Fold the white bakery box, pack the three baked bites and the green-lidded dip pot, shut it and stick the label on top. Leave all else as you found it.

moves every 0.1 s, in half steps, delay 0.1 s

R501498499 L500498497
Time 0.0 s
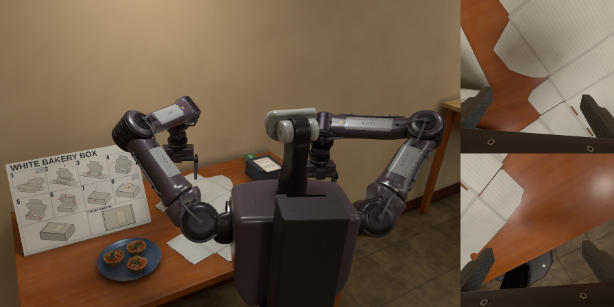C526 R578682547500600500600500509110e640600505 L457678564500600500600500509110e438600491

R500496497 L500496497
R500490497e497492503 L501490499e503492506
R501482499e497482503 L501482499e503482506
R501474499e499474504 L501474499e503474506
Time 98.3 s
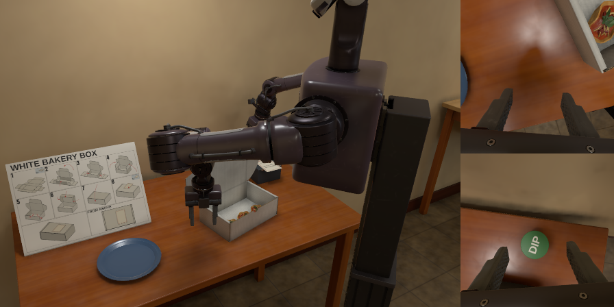C526 R529685672477594526574500568072e596589609 L483686508500600500599500514060e472589440

R489568494500498500500
R492562494500498500500
R494536494500498500500
hold
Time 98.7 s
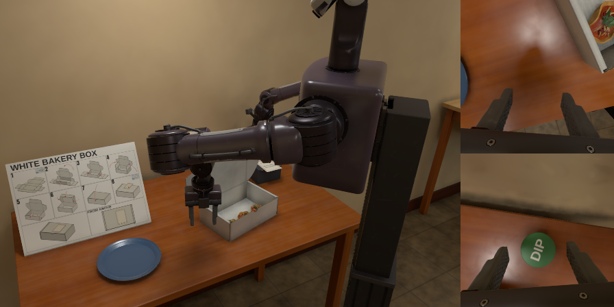C526 R526699671477594524572500569072e590596608 L483687508500600500599500514060e472589440

hold
R504496496
hold
hold
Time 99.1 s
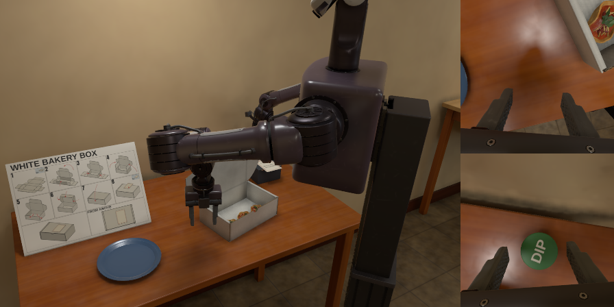C526 R527699671477594524572500569072e590596608 L483686508500600500599500514060e472589440

R503520497
R504542499500500500497
R504544499
R503534497
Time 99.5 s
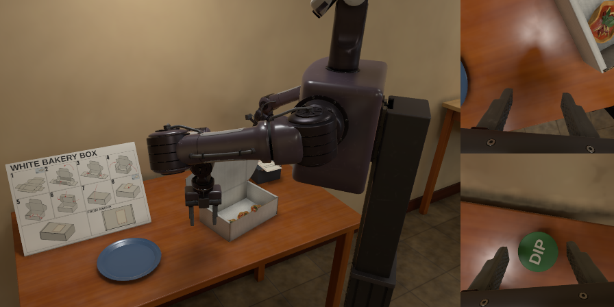C526 R527706671477594524572500569072e586601606 L483687508500600500599500514060e472589440

R501526496501500501497
R501520496
R503508497
R501500496
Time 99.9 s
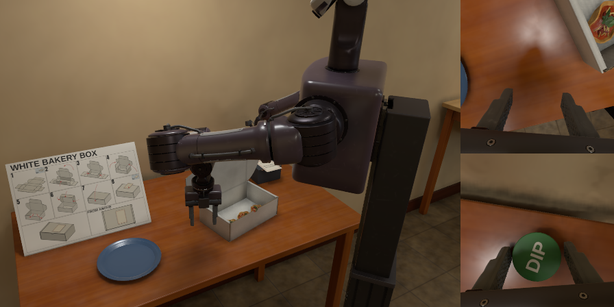C526 R527712671476594524572500569066e584604605 L483686508500600500599500514060e472589440

hold
R503496497500500500497
hold
R500498497500500500497
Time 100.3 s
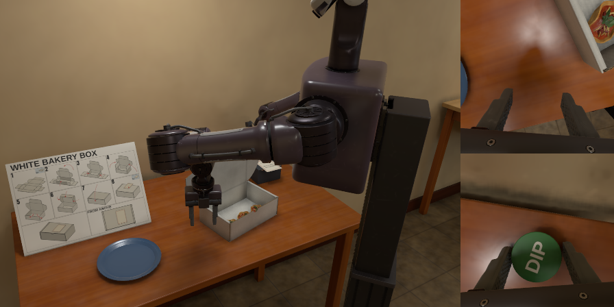C526 R527712671476594524572500569063e584604605 L483686508500600500599500514060e472589440

hold
R501496496500500500497
hold
R503496497500500500497
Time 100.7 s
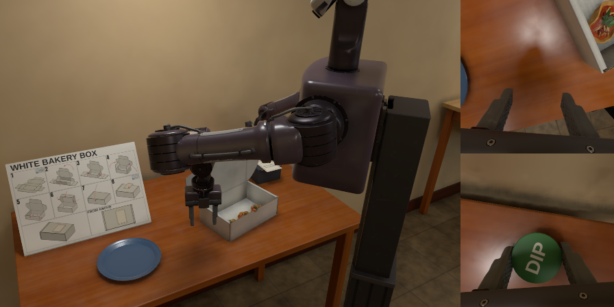C526 R527712671476594524572500569057e584604605 L483687508500600500599500514060e472589440

hold
R501498496501500501497
hold
R501498496500500500497
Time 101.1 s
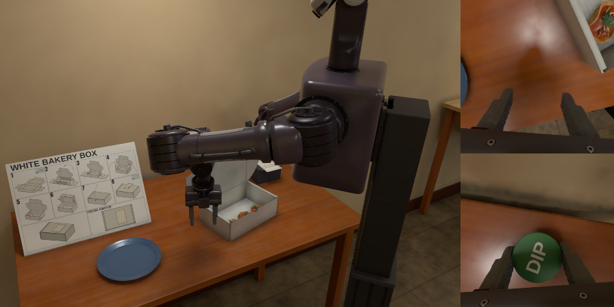C526 R527712671476594525572500569055e584604605 L483686508500600500599500514060e472589440

hold
hold
R501488496 L474472473504506499500
R501472496 L446446450507512499500
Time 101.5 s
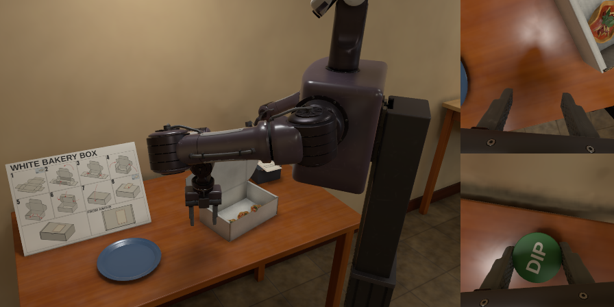C526 R527712671476594524572501569054e584604605 L483686508500600501599500513060e471588437

R501434496501500499497 L436436440510514499500
R502402493 L439438440510514499500
R499392482500498500500 L439436440510512499500
R493406462499494501500 L439436443509512497500
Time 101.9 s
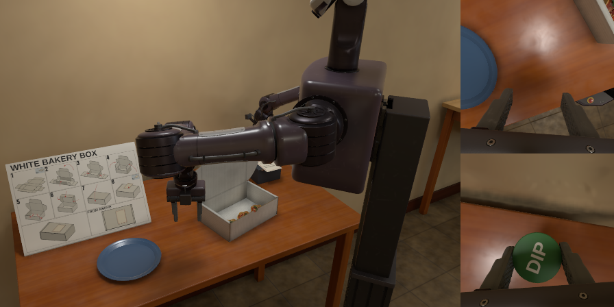C526 R527696670477594525572500569054e594593608 L468672495501600508600498503060e471579417

R481438432500484500500 L439438445507514499500e512464441
R473470403499474499500e524470502 L437440444507514499500e512464446
R470484392499472499500 L439440443509514497500e518464449
R468486392500472500500 L441442445510512499500e517460463
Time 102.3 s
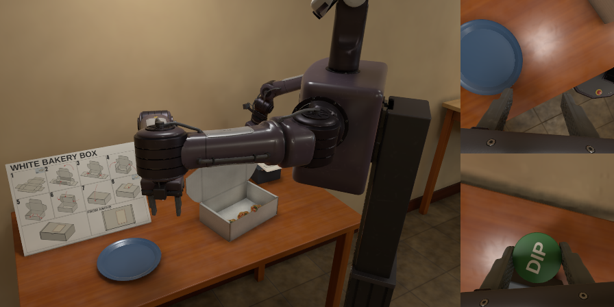C526 R522685654474594521561500579054e601585609 L454659483504599514600497492060e475571404

R470490389499472499500 L467464466e510472479
R473490398499476499500 L490486487
R485494439499484499500 L501500499
R495496480
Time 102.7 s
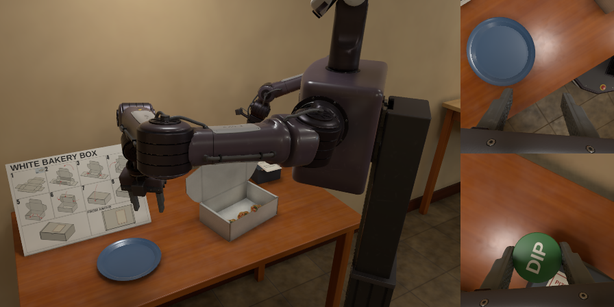C526 R516683631471595515545499589054e602584609 L448652477505598517599497488060e477567400

hold
hold
hold
hold
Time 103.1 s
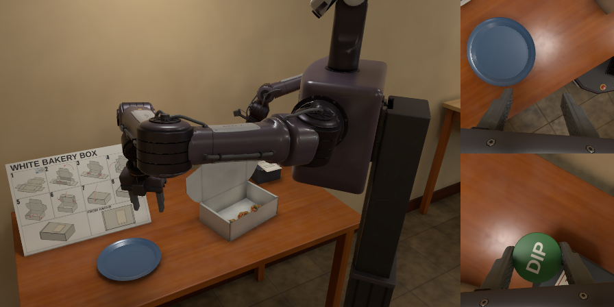C526 R515683631471595514544500590054e602584609 L448653477505598517599497488060e476567401

hold
L503500497500502500500
R503498497
L501498499500500500500
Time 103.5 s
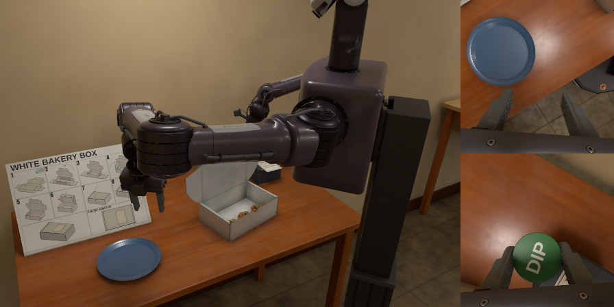C526 R516683631471595514544500590054e602584609 L448653477505598517599497488060e476568401

hold
hold
L501500496 B499500497
B498502486
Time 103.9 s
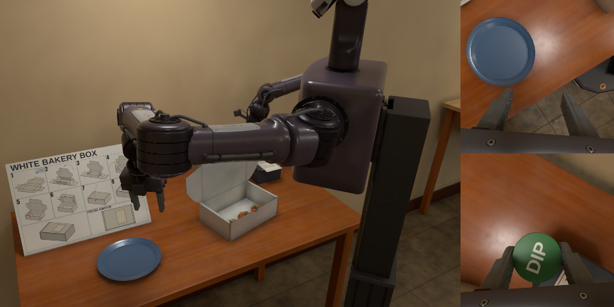C526 R516683631471595515545500589054e603584608 L448653478505598517599497488060e476567401

B495504471
B493505457
R504496499 B491506446
B490508438
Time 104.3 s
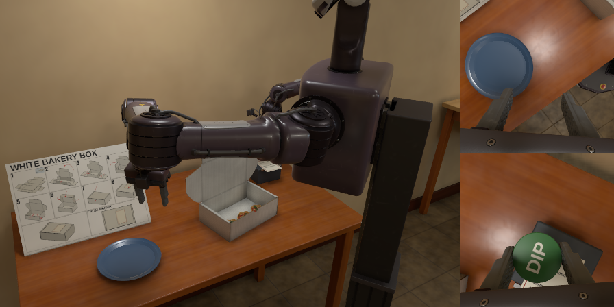C526 R537683635473595518555500583054e620583602 L451653491507598516597497476060e470568411

B489509431
B488509429
B488508429
B489508433
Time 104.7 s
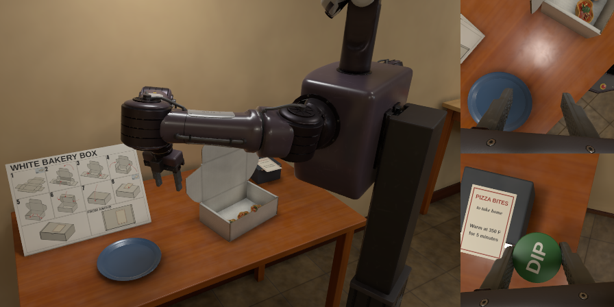C526 R575683635478595523572500570054e649584585 L460653513510598514589497455060e461568431

B491508440
B492506450
B494504462
B496503476
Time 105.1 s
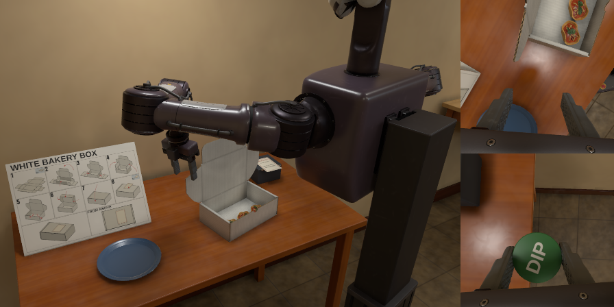C526 R603683630482595526582500558054e668584569 L470653527512599512581497442060e458568447

hold
hold
hold
hold
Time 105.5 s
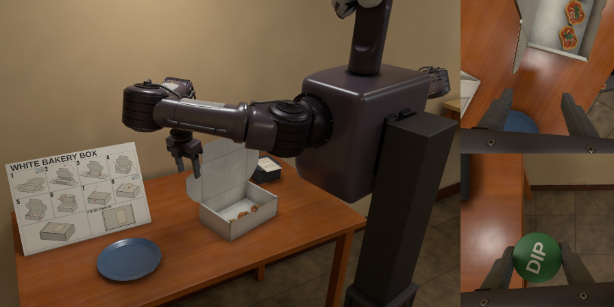C526 R605683630482595527583500556054e669584567 L470653529513598512580497441060e458568448

hold
hold
hold
hold
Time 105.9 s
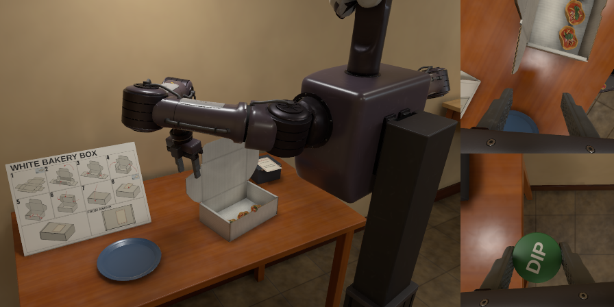C526 R605683630482595527583500556054e669584567 L471653529513598512580497441060e457568448

hold
R454498467500498500500 L491508542503518503470
R410498437500496500500 L483516578504534504500
R391500428500494500500 L488514559503524503500
R392502429500494500500
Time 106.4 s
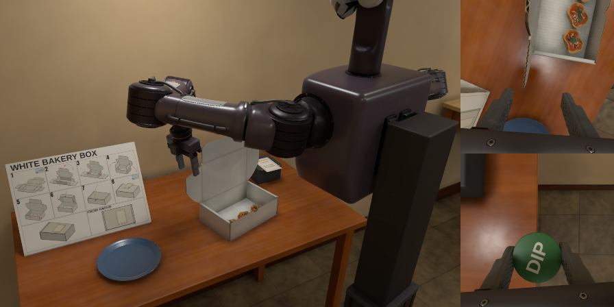C526 R593683621482595526582500558054e665588570 L468655539513599511571499429052e460568460

R394498425500494500500
R395496421500494500500
R396498425500494500500e426548527
R395500429500494500500
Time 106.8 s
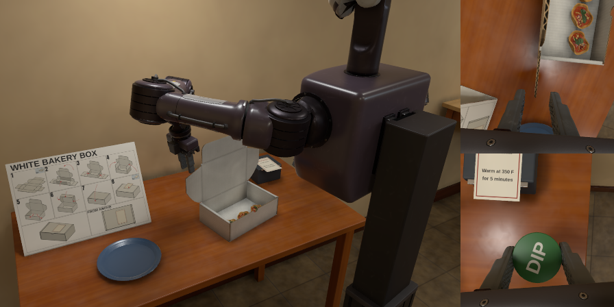C526 R569683605480595525579500562054e652599575 L468655540512599512570500429030e459568459

R393500431500494500500
R395502429499494499500
R396500428499494499500
R396498425500494500500e388532503
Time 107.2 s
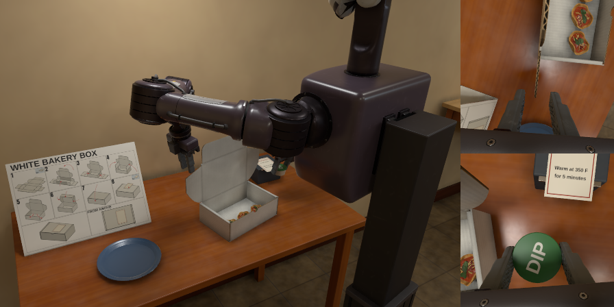C526 R546684590480595524576500565054e631609578 L468655540512599512570500429030e459568459

R396500425500494500500
R398502429500494500500
R402516434500494500500 L501498499
R412536441
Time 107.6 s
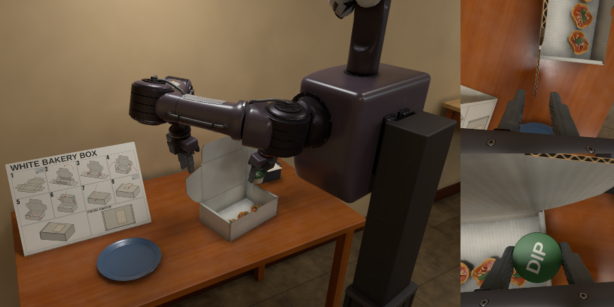C526 R523685574479595523573500569054e607615575 L468655540512598512570500429030e459568459

R444574462499498501500e445522472
R476602487e479522478
R499588501
R506556503
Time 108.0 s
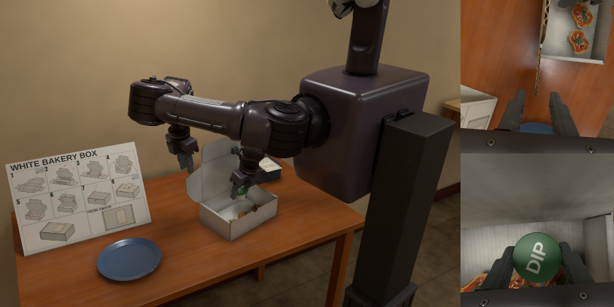C526 R512702568479595522572500569054e599620569 L467655540513598512570500429030e459568459

R507538502
R504528499501500501514
R501514499
hold
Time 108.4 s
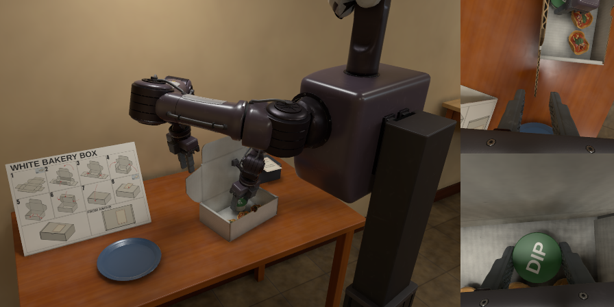C526 R512710568479595522572500569054e600622568 L468655540512598512570500429030e459568459

R503500500
hold
hold
hold
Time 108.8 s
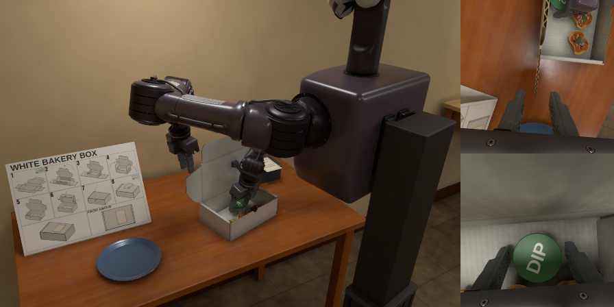C526 R512710568479595522572500569068e600622568 L468655540512598512570500429030e459568459

hold
hold
hold
R504498501 L506498500
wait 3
